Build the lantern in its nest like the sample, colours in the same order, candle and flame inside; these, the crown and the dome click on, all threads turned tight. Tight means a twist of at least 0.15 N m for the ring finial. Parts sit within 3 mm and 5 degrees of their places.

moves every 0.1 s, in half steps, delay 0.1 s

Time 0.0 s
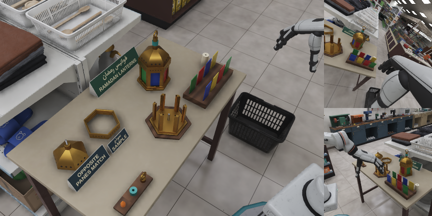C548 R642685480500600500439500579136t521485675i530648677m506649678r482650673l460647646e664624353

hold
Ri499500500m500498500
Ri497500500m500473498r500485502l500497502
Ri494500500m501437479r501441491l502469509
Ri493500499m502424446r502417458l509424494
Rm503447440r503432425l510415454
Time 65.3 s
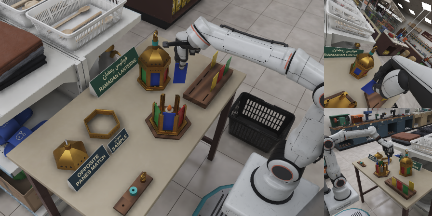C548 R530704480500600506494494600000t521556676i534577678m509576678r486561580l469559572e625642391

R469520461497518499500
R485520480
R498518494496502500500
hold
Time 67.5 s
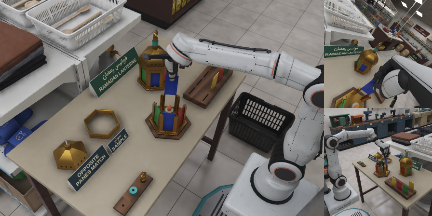C548 R524711473502600505503495600000t521556676i534577678m509576678r486561580l469559572e621642393

R503510501
R502510499
R500506500
R500502500
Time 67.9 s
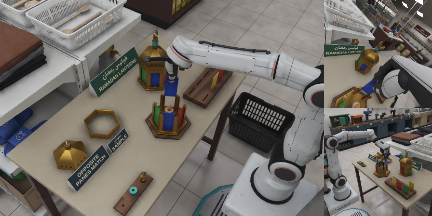C548 R524713473502600505503495600000t521556676i534577678m509576678r486561580l469559572e621642393

hold
hold
hold
R502516499
R502538499
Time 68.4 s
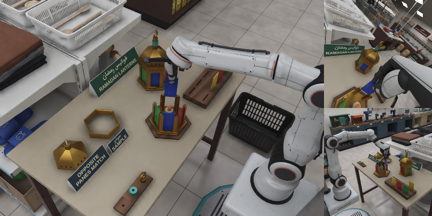C548 R524713473502600505503495600000t521556676i534577678m509576678r486561580l469559572e621642393

R502562499
R502572499
R502572499
R503562501500500500500t500507498i499496499m500496498
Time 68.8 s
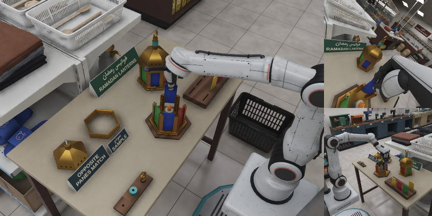C548 R524727473502600505503495600000t521556676i534577678m509576678r486561580l469559572e618643394

R503542501t500502499i500499499m500499499
R502522499t500499500i500501500m500501500
R502508499t500499500i500502500m500501500
R502502499t500498500i500502500m500502500
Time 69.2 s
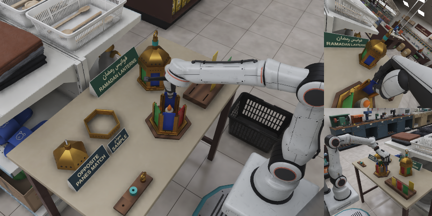C548 R524736473502600505503495600001t521555677i534578678m509577678r486561580l469559572e617643395

Rt500498500i500503500m500503500
Rt500495500i500505500m500507500r500499502l500499502
Ri500505500r500498506
Rr500499504l500499506
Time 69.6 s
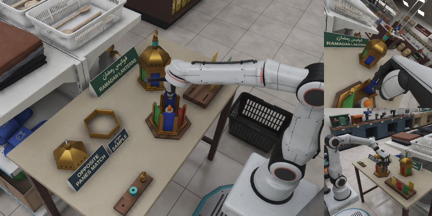C548 R524736473502600505503495600007t521552677i534581678m509581678r486561580l469559572e617643395

Rr500498509l501499504
R502488499l501498508
R502470499r500499507
R506446504500494500500l501499505
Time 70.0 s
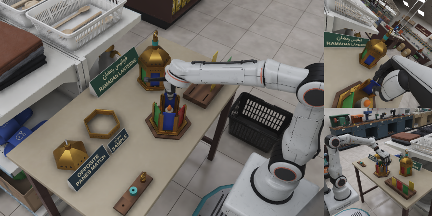C548 R524735473502600505503495600014t521549677i534584678m509584678r486558590l469556579e617643395

R513426510500482500500r500500502
R528418521498474501500
R547424537497470499500l500500501
R565444549497470499500
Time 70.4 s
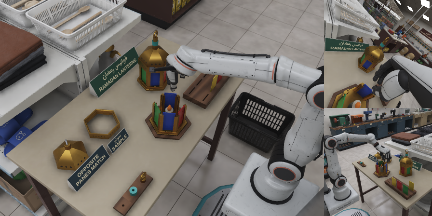C548 R527721475501600505491495600014t521549677i534584678m509584678r486557594l470555584e624642391

R575464558498470501500
R581482562498470501500
R582494564500470500500
R581506562500470500500
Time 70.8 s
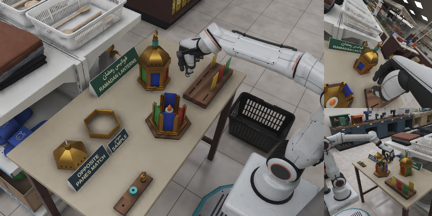C548 R542712487501600502468498595014t521549677i534584678m509584678r486557594l470555585e632642385

R579512561500472500500
R575516558500472500500
R575520556499472498500
R578524559499470498500
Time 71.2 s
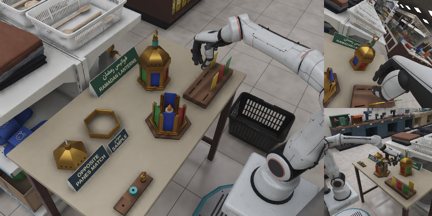C548 R558715500500600501448499585014t521549677i534584678m509584678r486557594l470555585e631642384

R578530559499470498500
R576536560500470500500
R574542558500468500500
R569544552499470498500
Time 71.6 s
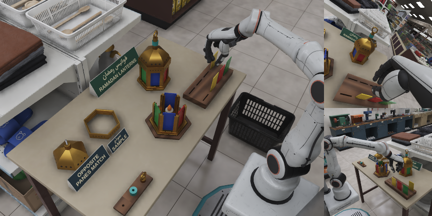C548 R577722515499600500428499569014t521549677i534584678m509584678r486557594l470555585e626642398

R555542540499476498500
R540538529499482498500
R519528514499490498500
R505518502502496499500
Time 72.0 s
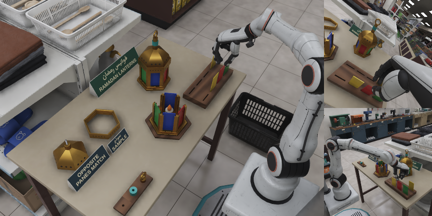C548 R587731523500600499417500556014t521549677i534584678m509584678r486557594l470555585e626644409

R499506498502498499500
hold
R499500498
hold
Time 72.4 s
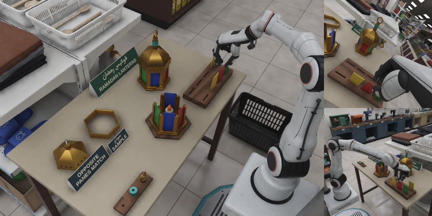C548 R587732523500600500416500555014t521549677i534584678m509584678r486557594l470555585e626644409

hold
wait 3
R498498496
hold
hold
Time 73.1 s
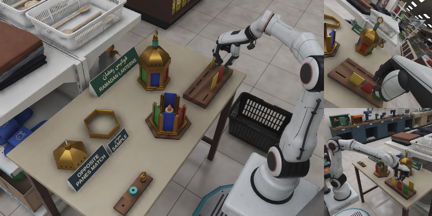C548 R587732523500600500416500555014t521549677i534584678m509584678r486557594l470555585e626644409

hold
R502516499
R502532499t500503500i500498500m500497500
R501532497500502500500t500505500i500495500m500494500
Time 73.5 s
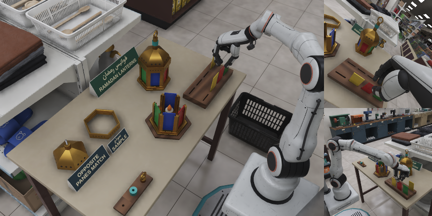C548 R587734523500600500416500555014t521549677i534584678m509584678r486557594l470555585e626644409

R501520497
R501510497t500504500i500495500m500494500
Rt500504500i500495500m500494500
Rt500504500i500495500
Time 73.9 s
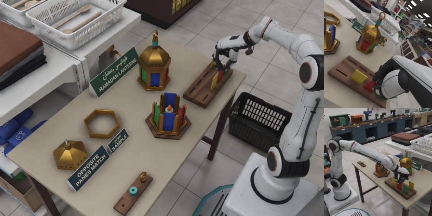C548 R588739523500600500417500556003t521554677i534579678m509578678r486557594l470555585e625644410

Rt500502499i500499500m500498499
Rt500506498i499499499m499498498r500500498l501500498
Rt501510496i499498498m499496497r500500496l501501496
Ri499497498m499495497r500500496
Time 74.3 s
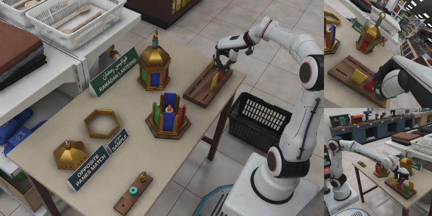C548 R588739523500600500417500556000t521555677i534577678m509576678r486557593l470555583e625644410

Rt501510497i499496498m500494497r500500496l501501496
R499494498r500500496l501501497
R499476498i499496499r500500496l501501497
R499452498t501509497r500501496l500501497
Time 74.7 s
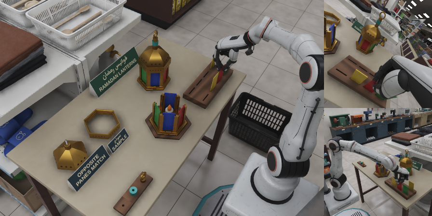C548 R588739523500600500417500556000t521556676i533576677m509576678r486557588l470557579e625644410

R502424499
R502404499r500501496l500501497
R502396499
R498400496r499501497l500501497
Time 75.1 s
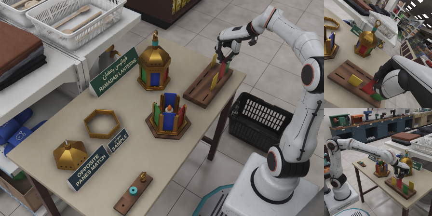C548 R588721523500600500417500556000t521556676i533577678m509576678r486558583l470558575e626643406

R487418490
R473434481r499502498
R450452462501500502500
R428464445
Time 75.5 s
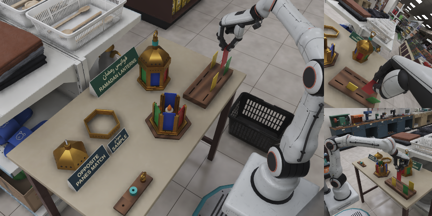C548 R585706521500600500417500556000t521556676i533577678m509576678r486559580l469559573e626643404

R414474433
R410482433501500502500
R410488433
R412492432
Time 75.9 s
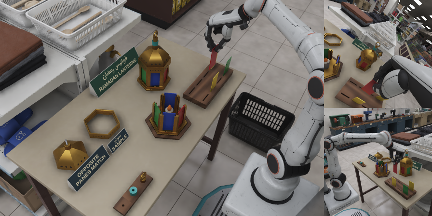C548 R568700508500600501417499556000t521556676i533577678m509576678r486560580l469559572e626642394

R412494432
R412498432502500504500
R410500433
R413502434500498504500
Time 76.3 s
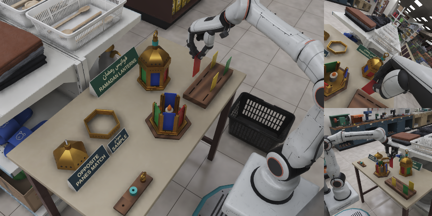C548 R548699493499600502417499556000t521556676i533577678m509576678r486560580l469559572e628642387

R411506435500498504500
R413508434
R412512432502500504500
R415518435
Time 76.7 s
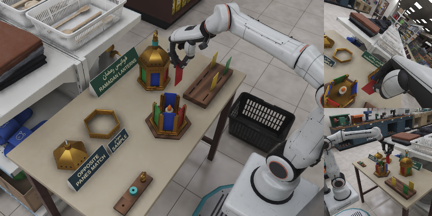C548 R526701477498600502417497556000t521556676i533577678m509576678r486560580l469559572e630642388

R431524448
R450526462
R475524480
R493520494
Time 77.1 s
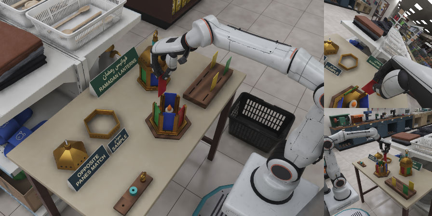C548 R513706467498600503417497556000t521556676i533577678m509576678r486560580l469559572e628642389

R503512501
R503502501499500503500
R503498501
hold
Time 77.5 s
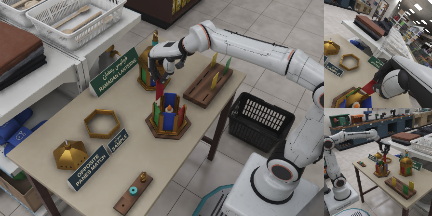C548 R512708466497600502417496556000t521556676i533577678m509576678r486560580l469559572e628642389

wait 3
R503498501
hold
R503498501
hold
hold
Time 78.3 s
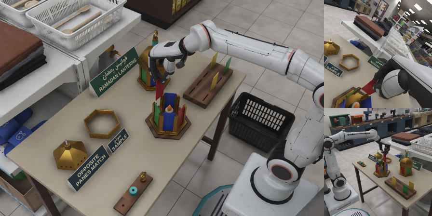C548 R512708467497600502417496556000t521556676i533577678m509576678r486560580l469559572e628642389

hold
R502502499501498502500
R500504500501496502500
R499506498500494500500
R499506498500492500500
R501506497501494502500
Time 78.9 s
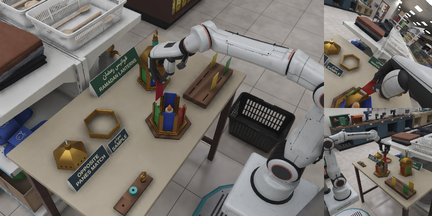C548 R512710466496600502415495553000t521556676i533577678m509576678r486560580l469559572e628642390

R502508499
R502508499
R500510500
R500510500
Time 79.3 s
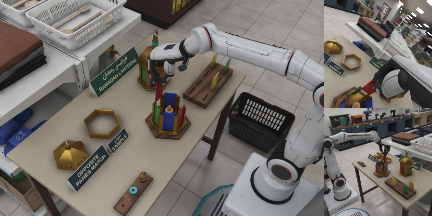C548 R512711466495600502414495551000t521556676i533577678m509576678r486560580l469559572e628642389

R502510499
R502506499t500509498r500501499
hold
hold
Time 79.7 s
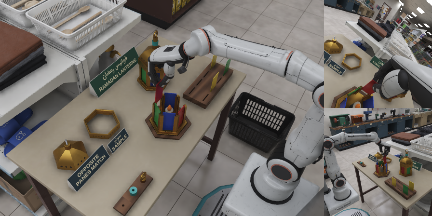C548 R512713466495600502414495551000t521556676i533577678m509576678r486561580l469559572e628642390

hold
R502516499
R502538499
R502562499
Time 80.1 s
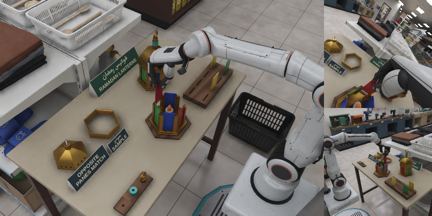C548 R511716466495600502414495551000t521557677i533577678m509576678r486561580l469559572e628642390

R502574499500498500500
R502574499
R502562499t500506498i500497499m500496499
R502542499t500502499i500499499m500499499
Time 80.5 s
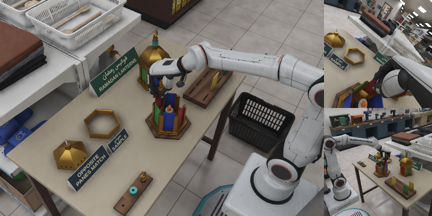C548 R512731466496600502414495550000t521557677i533577678m509576678r486561580l469559572e625642391

R502524499t500499500i500501500m500501500
R502508499t500499500i500501500
Rt500498500i500502500m500502500
Rt500498500i500503500m500502500
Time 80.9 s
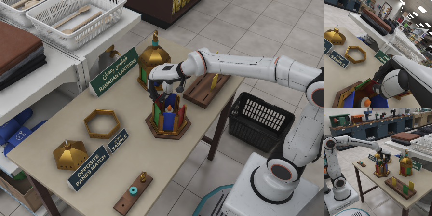C548 R512736466495600502414495551002t521555677i534578678m509577678r486561580l469559572e624642392

Rt500495500i500506500m500506500r500499502l500499502
Rt500495500i500506500m500506500r500496505
Ri500503500r500497509l501497507
Rr500499506l501498505
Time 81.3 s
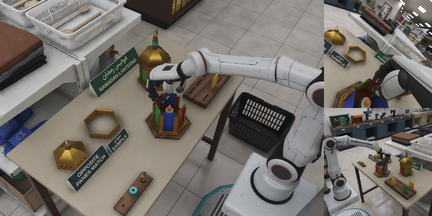C548 R512736466495600502414495551014t521549677i534585678m509584678r486557585l469557576e624642392

R502488499r500500504
R503470501r500500503l500500502
R510456509r500500503l500500502
R526454522r500500503l501500502
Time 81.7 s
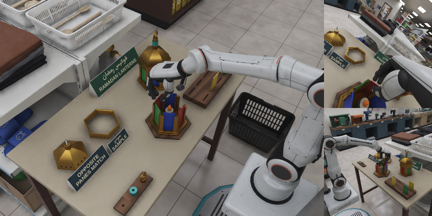C548 R512732466495600502414495551014t521549677i534584678m509584678r486557590l469556580e625642392

R549462540499502498500r500500503l501500502
R569472558r500500503l501500502
R582482568l500500503
R586490573499502498500
